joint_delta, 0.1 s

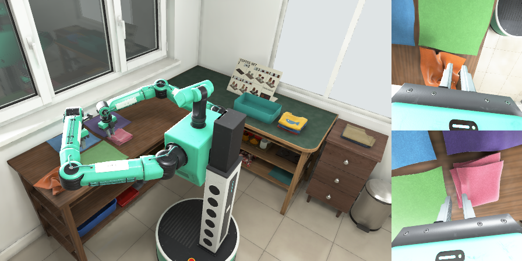R joints 101 -2 -109 62 -74 84 -117, 665 62 837, 0 -12 -99, -5 -99 12, 22. L joints 100 54 -85 98 97 -101 -51, 593 323 952, 1 -1 -100, -100 9 -1, 18. Torso joints 483. Base. Camera -528 1008 1963, 41 -69 -60, -84 -54 5

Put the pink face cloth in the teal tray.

R509526515526506491500500 B500500500
